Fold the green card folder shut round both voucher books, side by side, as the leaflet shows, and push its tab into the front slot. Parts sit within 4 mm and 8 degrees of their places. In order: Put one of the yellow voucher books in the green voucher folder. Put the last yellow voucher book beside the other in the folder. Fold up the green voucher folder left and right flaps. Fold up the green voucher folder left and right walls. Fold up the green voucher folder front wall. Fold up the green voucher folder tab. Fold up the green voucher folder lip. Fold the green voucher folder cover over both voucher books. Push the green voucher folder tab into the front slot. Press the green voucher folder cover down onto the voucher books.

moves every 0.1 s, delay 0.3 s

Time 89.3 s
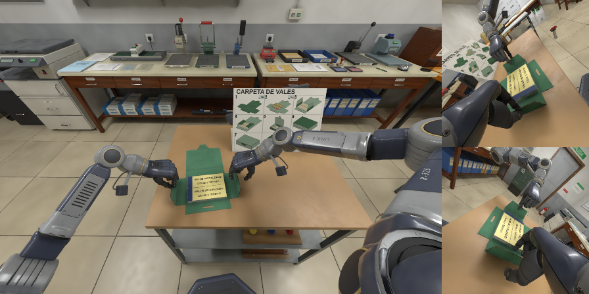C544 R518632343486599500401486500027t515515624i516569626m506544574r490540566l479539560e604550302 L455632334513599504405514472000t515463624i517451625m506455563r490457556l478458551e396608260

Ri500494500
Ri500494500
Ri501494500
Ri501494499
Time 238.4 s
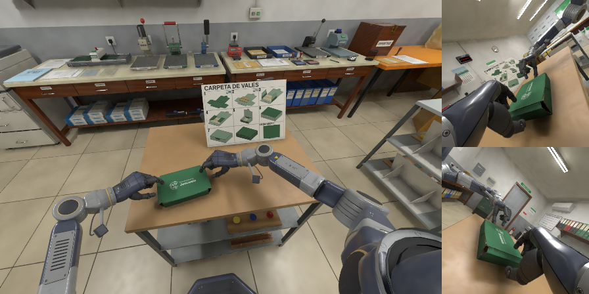C544 R487632348438579500421438500027t515518624i515576625m506544574r490540566l479539560e591602296 L441632331547579539440561449027t515482624i515425625m506456574r490460566l478461560e418628229

R491499498 L506499505
R492499497 L506499503
R493499497 L507499502
R494499497 L507499502
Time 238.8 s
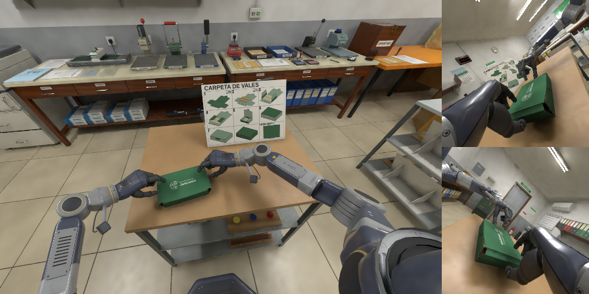C544 R485632349438579500421438501027t515518624i515576625m506544574r490540566l479539560e590602297 L442632333547579540439561450027t515482624i515425625m506456574r490460566l478461560e417628230

R495499497 L506500501
R495499497t500501500 L506500501
R494500497 L507500501
R494500497t501504500 L506500501t502496500
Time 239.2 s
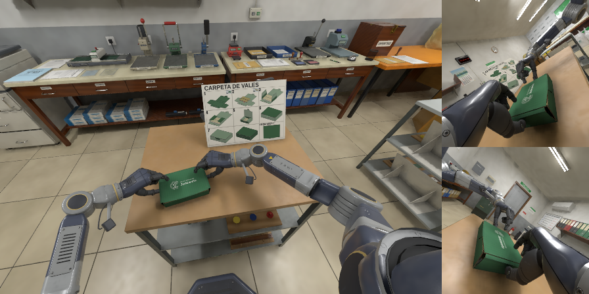C544 R482632348438579500421438501029t515516624i515576625m506544574r490540566l479539560e589602298 L445632335547579540439561450029t514484624i515425625m506456574r490460566l478461560e417628231

R495500497t502506500 L506500501500501499500t503494500
R496500497t502508500 Lt504492500
R497500497t502509500 Lt504490500
Rt503510500 Lt504489500
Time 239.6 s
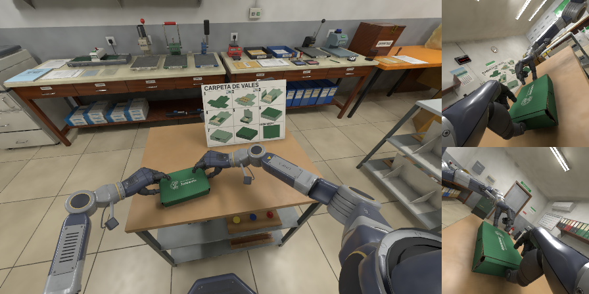C544 R480632348439579500421439501032t513512624i515576625m506544574r490540566l479539560e588602299 L446632335546579540439561449032t513488624i515425625m506456574r490460566l478461560e417628232

R497500497500500501500t503510500 Lt504489500
Rt503511500 Lt504489499
R498500498 Lt504489499
Rt504511499
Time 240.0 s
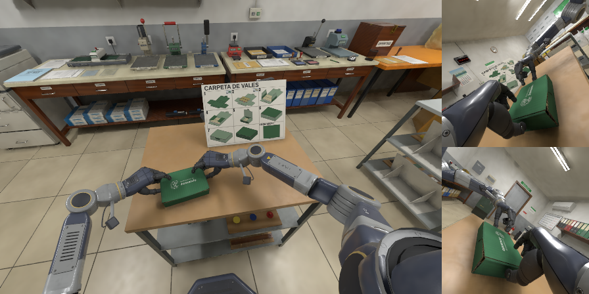C544 R480632348439579501421439501031t513514624i515576625m506544574r490540566l479539560e589602299 L446632335547579539439561450030t514486625i515425625m506456574r490460566l478461560e417628232

Rt504511499 Lt504489499
L503499499
Rt503507499
Rt503506499 Lt502495499
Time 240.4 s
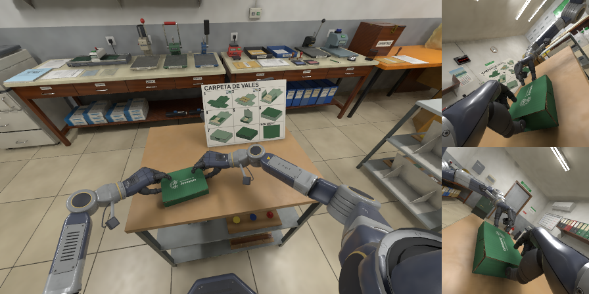C544 R480632347439579500421439500025t515520625i515576625m506544574r490540566l479539560e588602299 L447632335547579539439561450025t516480624i515425625m506456574r490460566l478461560e417628232

hold
Rt502505499 Lt502496500
Rt502504499 Lt501497500
R500499498 L501499499
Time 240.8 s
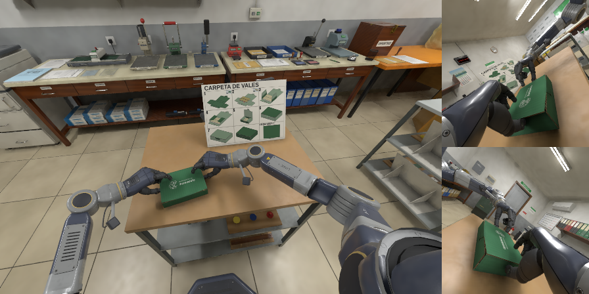C544 R480632347439579501421439500025t516520624i515576625m506544574r490540566l479539560e588602299 L447632335547579539439561450024t516479624i515425625m506456574r490460566l478461560e417628232

R502499499t501504499 L499499498
R503499500t501503499 L497500498t500497500
R505499500t501502500 L496500497t500498500
R506499501t500500501 L495500497t500499500
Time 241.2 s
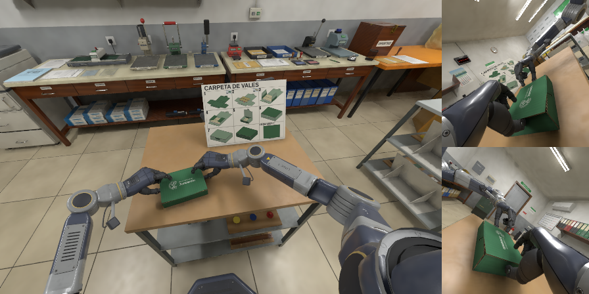C544 R480632347439579500421439500024t516521624i515576625m506544574r490540566l479539560e588602298 L447632335547579539439561450024t516480624i515425625m506456574r490460566l478461560e417628232

R506500501t499497501 L494499497t499502500
R507500502t498496500 L494500497t499503500
R506500501 L495500497t499504500
R504499501t499498500 L496499498
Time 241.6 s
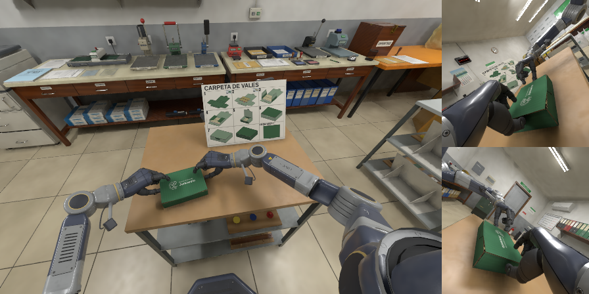C544 R482632348438579500421438501024t517521624i515576625m506544574r490540566l479539560e589602298 L445632334547579539439562450023t516478624i515425625m506456574r490460566l478461560e417628231

R503499500
L499500499
hold
hold
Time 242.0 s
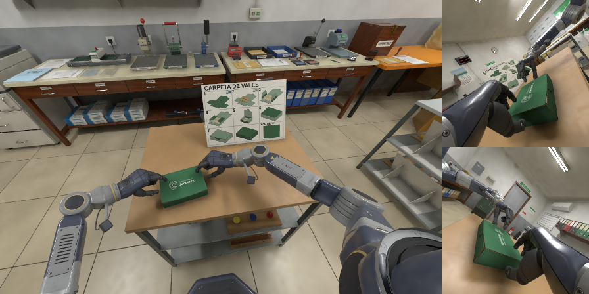C544 R484632349438579500421438501027t515518624i515576625m506544574r490540566l479539560e590602297 L443632334547579539439562450027t516482624i515425625m506456574r490460566l478461560e417628231

hold
R500500501t500505500i500493500 L500499500t500494500i500507501
R499500502500500499500i500490500 L499499501499500501500i500510501
R498499503500500498500t500505500i500494500 L497500503i500505500
R498500505500500498500t500504500i500496500 L495500504499500501500t499496500i500504500
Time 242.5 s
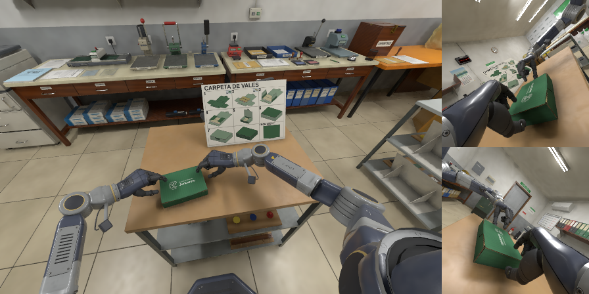C544 R484632349438579500421438501023t515520624i515572625m506544574r490540566l479539560e590602297 L442632334547579539439561450022t516479624i515428626m506456574r490460566l478461560e416628231

R498500506500500498500t500504500 L495500505499500502500t499496500e488494504
R497499506500500498500t500504500 L496500506499500502500t500499500i500502500
R496499507501500497500t500503499i500497499 L497500507498500502500t501494499i501507498m500500499l501500499
R494500508500500497500t501511497i501489497m500500497r500501498l500500498 L498500509498499503500t500498500i500501500m499500500l501500500
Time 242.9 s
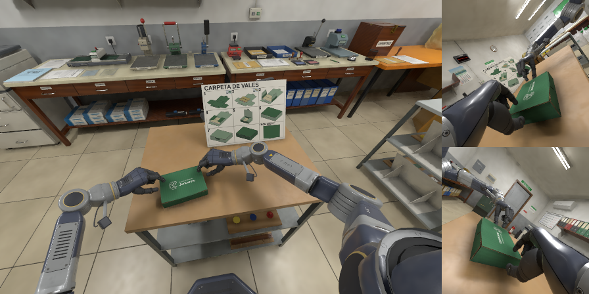C544 R483633351441581500419441501016t515525624i516567625m506544574r490540566l479539560e589600300 L441632336546581538438559449015t515474625i515433626m506456574r490460566l478461560e413626233

R492500508500500497500t500503500i500498500m500500499r500501500l501500500 L500500511498499503500m500500501
R491500507500500497500t500508498i500494498m500500498r500500499l500500499 L502500511498500503500m500500501
R492501505500500497500t499495501i499505501m500500502r500500501l500500501 L503501508
R495501503t499495501i499505501 L502502505500500501500
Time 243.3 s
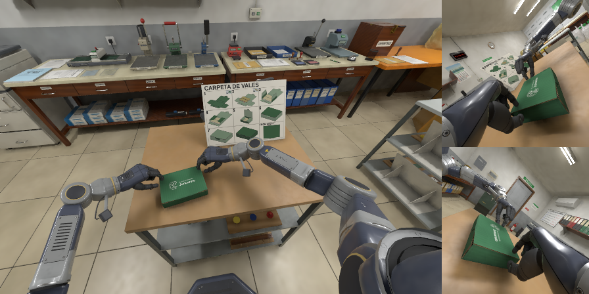C544 R480633355445583500417445500005t516532623i516561624m506543573r490541565l479539559e585597305 L440633341542584535436554446011t515472624i515435626m506457574r490460566l479461559e408623237

R498502500 L501502502
R500502499 L501502500
R500502499 L501502499i500500499
hold
